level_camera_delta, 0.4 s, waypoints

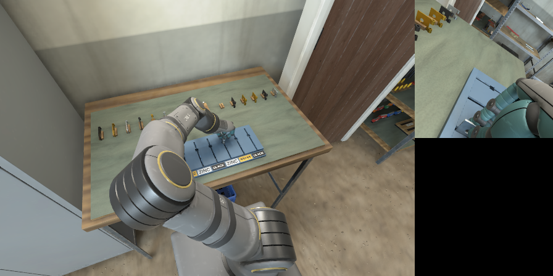R 56 575 456, -1 98 18, 99 -1 14, 0, tips 13 33 104, 20 41 105, 6 44 105. Base. Camera 623, 0 79 61, 100 0 0

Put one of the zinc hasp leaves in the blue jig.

R500494501500500500502t500497500i500503501m500503500 B500500500
